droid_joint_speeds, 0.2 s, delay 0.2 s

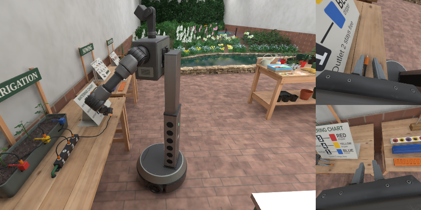R joints 45 71 -53 129 -45 -27 -85, 502 -311 323, 63 36 -69, 51 -86 0, 24. L joints 41 41 -85 88 -23 2 38, 452 135 52, 17 -71 -68, -97 -23 0, 24. Torso joints 917. Base. Camera -389 1220 831, 28 -83 -48, -95 -30 -3

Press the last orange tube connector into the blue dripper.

[-0.02, 0.00, 0.00, -0.01, 0.03, 0.00, -0.02, 0.78, -0.06, -0.08, -0.04, -0.19, 0.10, 0.08, -0.05, 0.78, 0.005, 0.000, 0.000, 0.00]
